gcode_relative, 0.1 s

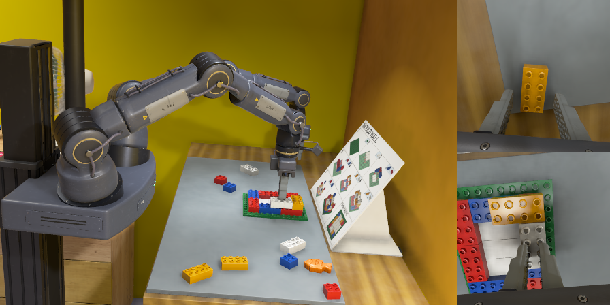R 551 116 81, 0 0 -100, 7 -100 0, 13. L 595 545 61, 0 0 -100, -99 16 0, 48. Base. Camera 475 -1299 666, -6 95 -32, 99 9 7

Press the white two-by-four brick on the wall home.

T1 G91 G1 X-0.7 Y-0.4 Z-2.3
